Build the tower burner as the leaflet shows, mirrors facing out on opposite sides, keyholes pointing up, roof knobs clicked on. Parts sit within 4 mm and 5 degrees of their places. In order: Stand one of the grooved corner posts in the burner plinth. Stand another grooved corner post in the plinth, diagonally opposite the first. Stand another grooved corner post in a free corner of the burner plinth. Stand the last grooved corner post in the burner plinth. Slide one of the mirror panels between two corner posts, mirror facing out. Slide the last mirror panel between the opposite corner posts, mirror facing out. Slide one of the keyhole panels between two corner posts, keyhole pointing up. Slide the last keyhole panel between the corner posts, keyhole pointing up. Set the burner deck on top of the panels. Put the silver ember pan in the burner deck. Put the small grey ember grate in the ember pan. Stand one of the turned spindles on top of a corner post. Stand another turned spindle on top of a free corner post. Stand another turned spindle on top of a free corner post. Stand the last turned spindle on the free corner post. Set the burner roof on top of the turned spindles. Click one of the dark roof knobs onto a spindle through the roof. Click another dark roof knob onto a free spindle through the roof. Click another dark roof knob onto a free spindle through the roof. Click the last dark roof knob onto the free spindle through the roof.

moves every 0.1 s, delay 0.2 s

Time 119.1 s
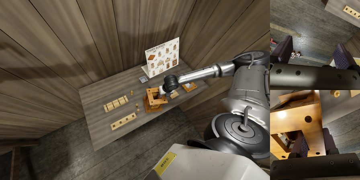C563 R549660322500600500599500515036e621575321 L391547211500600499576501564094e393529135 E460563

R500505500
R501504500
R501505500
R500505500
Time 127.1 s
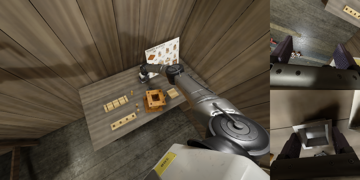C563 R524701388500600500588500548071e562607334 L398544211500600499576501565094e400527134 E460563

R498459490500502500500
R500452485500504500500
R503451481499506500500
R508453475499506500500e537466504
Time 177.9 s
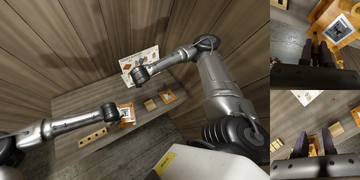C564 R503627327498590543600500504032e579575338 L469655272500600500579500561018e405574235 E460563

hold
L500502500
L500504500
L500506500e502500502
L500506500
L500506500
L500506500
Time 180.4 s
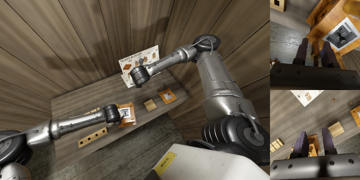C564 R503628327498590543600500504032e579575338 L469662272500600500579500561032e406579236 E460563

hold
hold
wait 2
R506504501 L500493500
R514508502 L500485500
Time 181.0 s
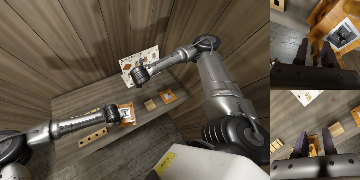C564 R503628327498590543600500504032e579575338 L469662272500600500579500561032e406579236 E460563

R526515503498498500500 L500474500
R537522504496496499506 L499466500
R544526505494494499500 L493467499501500501500e493475493
R546527505492493499510 L483474498502500502500e488476487
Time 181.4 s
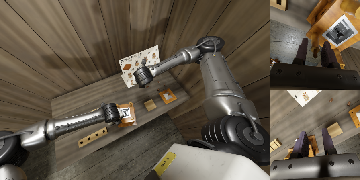C564 R509631328497591542600500506032e586577337 L469656272500600500579500561032e405575235 E460563

R547528504492492499500 L469484496503500502500e481482477
R547528504492492499504 L458493494503499503500e478489471
R547528504492492499500 L451500490504499504500e476494465
R547527505492492498504 L449501489505499504500e476492462
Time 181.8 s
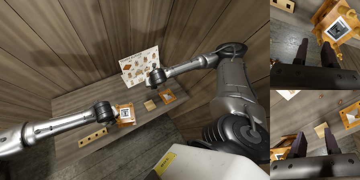C563 R531644330495595532599500516042e612579327 L465646271498600503579500561032e403567228 E460563

R547528505492492498500 L449502486505499504500
R546528505492492498500 L450501485504499504500
R546531504492492497500 L454499482504499504500
R545532504492492497500 L459496483504499504500
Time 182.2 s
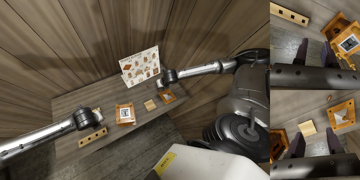C563 R552657332494598520596500528050e628576315 L444646266492599510578500563032e392564212 E460563

R542534504493492497500 L470496487503500503500e491495470
R539537504493492496500 L482496492502500502500e495494481
R532540504494493497500 L492498496e497496490
R523539503496495498500 L497499499
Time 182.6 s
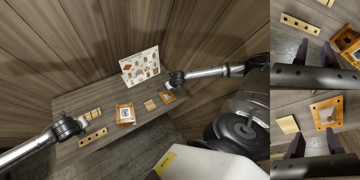C563 R571671333496600507592500539050e635575309 L426646259487598515577500563032e386563196 E460563

R513531501
R506521500499499499500
R501510500
hold
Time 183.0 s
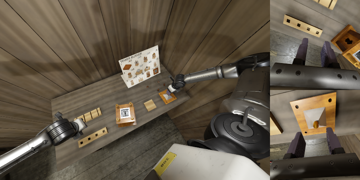C563 R582686334500600501589500546050e631579312 L424644258487598516577500563032e386561193 E460563

hold
hold
hold
hold
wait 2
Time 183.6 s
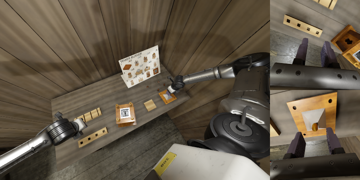C563 R582689334500600500589500546050e630580313 L424644258487598516577500563032e386561193 E460563

R499505501500500500492
R499511501500500500484
R499519500
R500523499
R500519499
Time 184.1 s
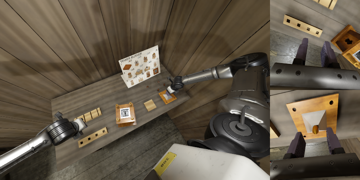C563 R582692335500600500589500546050e629581314 L424644258487598516577500563032e386561193 E460563

R500513500
hold
hold
R500500500
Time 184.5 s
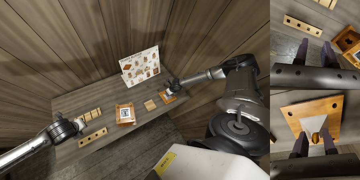C563 R582699334500600500589500546034e625585317 L424644258487598516577500563032e386561193 E460563

R500500500500501500466
hold
hold
hold
hold
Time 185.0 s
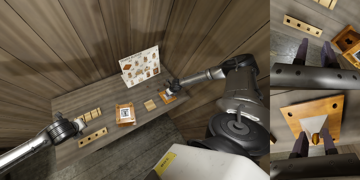C563 R582699334500600500589500546034e624585317 L424644258487598516577500563032e386561193 E460563

hold
hold
hold
hold
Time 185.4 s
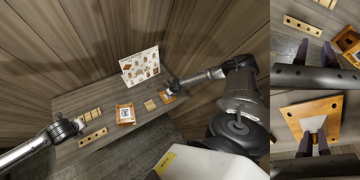C563 R582699334500600500589500546016e624585317 L424644258487598516577500563032e386561193 E460563

hold
R500494500
R499486499
R497472496
R494461493500501500500
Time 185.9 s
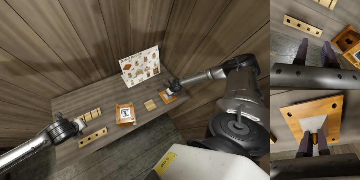C563 R582699334500600500589500546015e625585317 L424644258487598516577500563032e386561193 E460563

R489455490500502500500
R483454489500503500500
R477456487500503500500
R473459485500504500500
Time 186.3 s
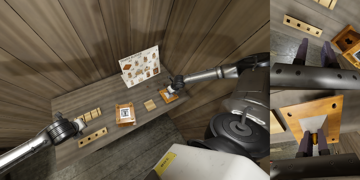C563 R579683331500600500590500544015e632578312 L424644258487598516577500563032e386561193 E460563

R469463484499504500500
R465466484499504500500
R461469484500504500500
R459473483500504501500
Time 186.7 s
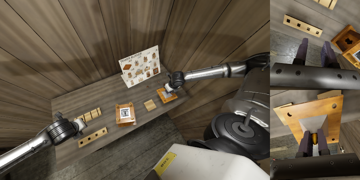C563 R566664324500600500592500538015e634575309 L424644258487598516577500563032e386561193 E460563

R458476483500504501500e474504524
R457477482500504500500
R456476482500504500500
R456478481499504500500
